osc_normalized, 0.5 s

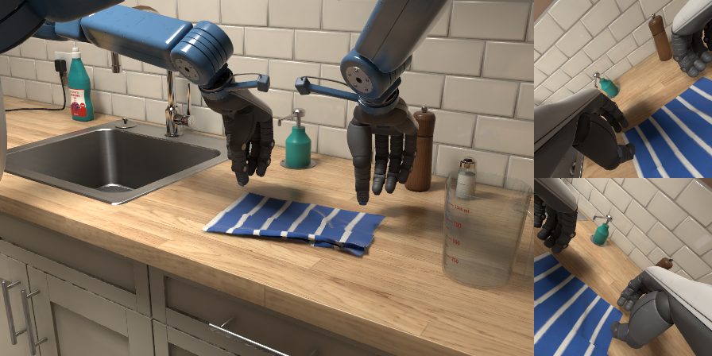R 691 -381 977, 0 0 -100, 97 25 0, 37, tips 22 37 176, 30 95 178, 5 96 178, -18 96 173, -39 99 155. L 651 -150 978, 1 0 -100, -99 -12 -1, 37, tips 22 -37 176, 29 -95 178, 5 -95 178, -18 -96 173, -39 -99 155. Camera -228 -779 1347, 78 52 -33, 56 -83 0

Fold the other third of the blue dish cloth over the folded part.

[0.104, 0.022, -0.043, -0.004, -0.002, -0.009, 0.46, 0.000, 0.000, 0.000, 0.000, 0.000, 0.000, 0.000, 0.000, 0.000, 0.000, 0.000, 0.000, 0.000, 0.000, 0.000, 0.107, 0.019, -0.041, 0.000, 0.000, 0.000, 0.46, 0.000, 0.000, 0.000, 0.000, 0.000, 0.000, 0.000, 0.000, 0.000, 0.000, 0.000, 0.000, 0.000, 0.000, 0.000]
